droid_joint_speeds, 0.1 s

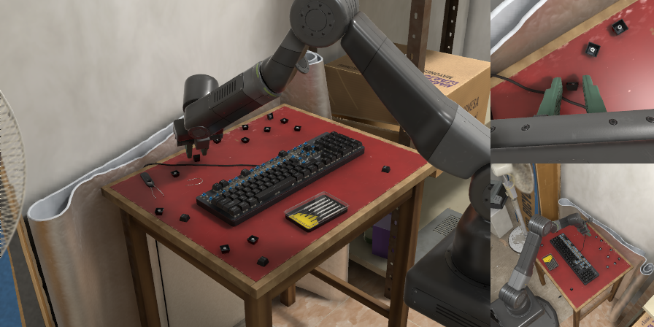R joints -21 57 67 -36 40 -107, 764 127 29, 45 -23 -86, -46 -89 0, 27. Torso joints 323. Base. Camera -246 918 710, 63 -60 -49, -71 -71 -5

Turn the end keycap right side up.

[-0.04, 0.03, 0.05, -0.19, 0.02, 0.37, 0.75, 0.000, 0.000, 0.000, 0.00]
